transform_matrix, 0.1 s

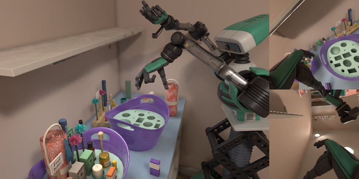R 537 80 698, 68 26 69, -8 95 -29, 96, tips 15 -12 123, 24 105 124, 6 106 125, -10 40 66, -22 39 60. L 480 276 379, 0 0 -100, -100 0 0, 96, tips 15 12 123, 24 -105 124, 6 -106 125, -10 -40 66, -22 -39 60. Base. Camera 429 1073 684, 15 -92 -37, -99 -15 -2
right matrix: 0.733 -0.079 0.676 0.537 -0.139 0.955 0.262 0.080 -0.666 -0.286 0.689 0.698; gripper: 0.096; thumb: 0.015 -0.012 0.123; index: 0.024 0.105 0.124; middle: 0.006 0.106 0.125; ring: -0.010 0.040 0.066; little: -0.022 0.039 0.060
left matrix: 0.001 -1.000 -0.001 0.480 -1.000 -0.001 0.000 0.276 0.000 0.001 -1.000 0.379; gripper: 0.096; thumb: 0.015 0.012 0.123; index: 0.024 -0.105 0.124; middle: 0.006 -0.106 0.125; ring: -0.010 -0.040 0.066; little: -0.022 -0.039 0.060
base: 0.000 0.000 0.000

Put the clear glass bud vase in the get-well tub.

right matrix: 0.626 -0.121 0.770 0.545 -0.054 0.979 0.197 0.073 -0.778 -0.165 0.607 0.692; index: 0.023 0.106 0.124; little: -0.021 0.039 0.060
left matrix: 0.001 -1.000 0.000 0.480 -1.000 -0.001 0.000 0.276 0.000 0.000 -1.000 0.379; index: 0.024 -0.106 0.124; middle: 0.005 -0.106 0.125; ring: -0.010 -0.040 0.067; little: -0.021 -0.039 0.060
